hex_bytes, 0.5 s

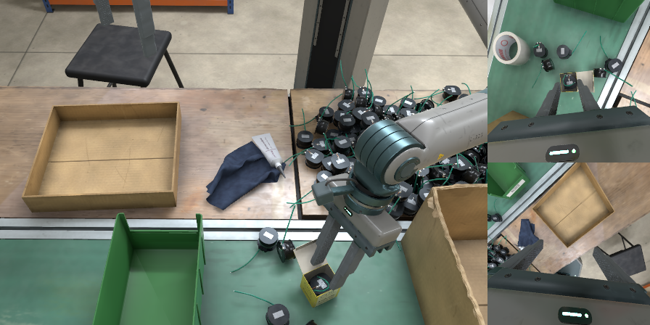R -218 473 702, 0 100 0, -70 0 71, 128. L 150 688 324, -19 96 -22, -48 10 87, 43. Camera 763, 1 77 63, 100 -1 0

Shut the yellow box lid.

80180480180080080000087FA2B7296C14DA7F7A49
